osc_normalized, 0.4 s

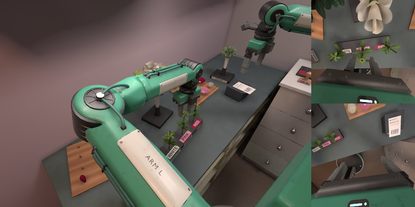R 450 -363 335, 0 0 -100, 0 -100 0, 110. L 527 -56 185, 0 0 -100, -7 -100 0, 40. Base. Camera 177 345 687, 62 -43 -65, -59 -80 -3

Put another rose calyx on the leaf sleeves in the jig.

[0.000, 0.000, 0.000, 0.000, 0.000, 0.000, -1.00, -0.001, 0.002, -0.057, 0.000, 0.000, 0.000, 0.33, 0.000, 0.000, 0.000]
